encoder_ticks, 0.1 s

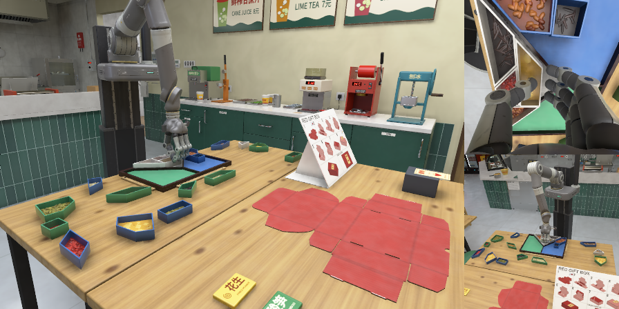R joints -2 60 13 125 55 -15 -60, 426 102 57, 6 2 -100, 93 35 6, 14, tips 0 -21 176, 30 17 178, 0 17 178, -30 17 178. Torso joints 978. Base. Camera 1636 -419 448, -79 54 -28, 56 83 2
2031,2735,2194,3472,2670,1875,1370,14,0,-21,176,30,17,178,0,17,178,-30,17,178,978,0,0,2048

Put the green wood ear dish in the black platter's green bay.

2021,2701,2184,3485,2700,1899,1333,25,0,-28,176,30,26,178,0,26,178,-30,26,178,978,0,0,2048
